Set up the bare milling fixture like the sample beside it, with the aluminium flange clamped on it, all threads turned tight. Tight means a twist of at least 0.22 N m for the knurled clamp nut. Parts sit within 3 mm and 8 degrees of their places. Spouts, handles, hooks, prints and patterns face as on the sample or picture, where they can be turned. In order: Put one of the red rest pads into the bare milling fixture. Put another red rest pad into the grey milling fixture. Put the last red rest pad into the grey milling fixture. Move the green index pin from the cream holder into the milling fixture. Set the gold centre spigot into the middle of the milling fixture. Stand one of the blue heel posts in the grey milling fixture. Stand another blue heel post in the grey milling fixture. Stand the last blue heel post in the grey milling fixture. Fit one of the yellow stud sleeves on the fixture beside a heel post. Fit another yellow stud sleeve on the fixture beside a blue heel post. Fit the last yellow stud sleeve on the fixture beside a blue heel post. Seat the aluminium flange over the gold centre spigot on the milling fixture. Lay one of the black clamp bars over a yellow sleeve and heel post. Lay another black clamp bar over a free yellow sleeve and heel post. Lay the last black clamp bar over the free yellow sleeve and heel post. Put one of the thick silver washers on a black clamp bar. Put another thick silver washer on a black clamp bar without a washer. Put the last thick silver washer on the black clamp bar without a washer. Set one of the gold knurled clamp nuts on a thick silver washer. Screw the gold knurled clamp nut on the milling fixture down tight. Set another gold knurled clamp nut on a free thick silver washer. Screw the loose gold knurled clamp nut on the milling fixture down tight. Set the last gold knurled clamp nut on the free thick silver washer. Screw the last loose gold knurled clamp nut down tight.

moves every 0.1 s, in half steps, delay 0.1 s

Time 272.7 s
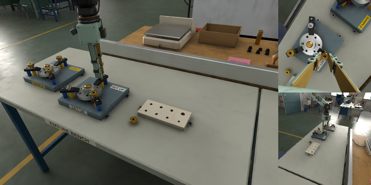C536 R445612457500600500511500599032e436469355

R500500500500586500500
R500500500500586500500
R500500500500588500500
R500500500500588500500
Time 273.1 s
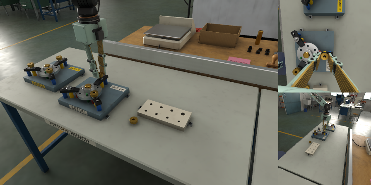C536 R445612457500600500566500575032e436469355

R500500500500586500500
R500500500500586500500
R500500500500586500500
R500500500500586500500
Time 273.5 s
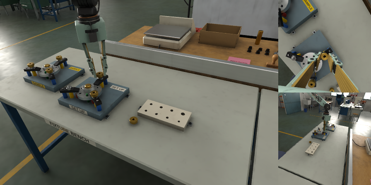C536 R445612457500600500598500522032e436470355

R500500500500586500500
R500500500500586500500
R500500500500586500500
R500500500500586500500
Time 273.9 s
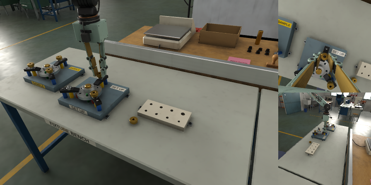C536 R445613457500600500592500462032e436470355

R500500500500586500500
R500500500500586500500
R500500500500586500500
R500500500500588500500
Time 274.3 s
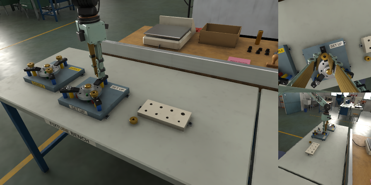C536 R445613457500600500553500415032e436470355

R500500500500588500500
R500500500500586500500
R500500500500586500500
R500500500500586500500
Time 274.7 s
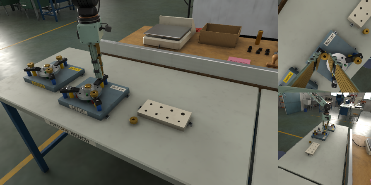C536 R445613457500600500494500400032e436470355

R500500500500586500500
R500500500500586500500
R500500500500586500500
R500500500500586500500
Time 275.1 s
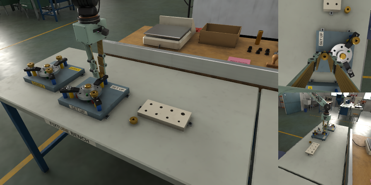C536 R445613457500600500437500422032e436470355

R500500500500586500500
R500500500500586500500
R500500500500580500510
R500500500500552500509
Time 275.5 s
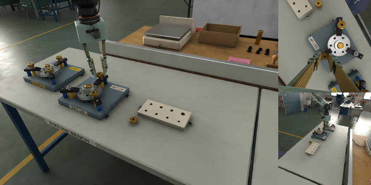C536 R445613457500600500404500472032e436470355

hold
R500500500500502500500
hold
R500500500500500500500
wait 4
R500500500500486500500
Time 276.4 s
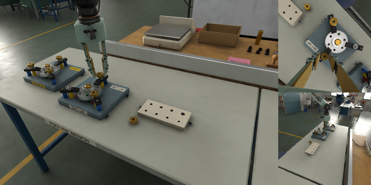C536 R445613457500600500401500488041e436470355

R500500500500470500500
R500500500500446500500
R500500500500428500500
R500500500500418500500
